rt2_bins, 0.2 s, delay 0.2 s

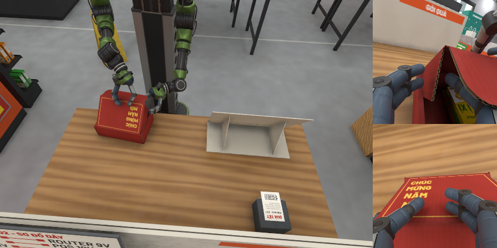R 503 17 191, 60 7 -79, 4 -100 -5, 30, tips 0 -24 145, 12 23 146, -12 23 147. L 472 114 137, 97 -22 -5, -21 -96 18, 30, tips 0 24 146, 12 -23 147, -12 -23 147. Base. Camera 1139 430 955, -60 -10 -80, -20 98 2

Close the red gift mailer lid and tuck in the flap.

0 128 128 128 128 128 128 193 128 128 128 128 128 128 128 128 128 112 135 134 129 130 106 195 128 128 128 128 128 128 128 128 128 128 128 128
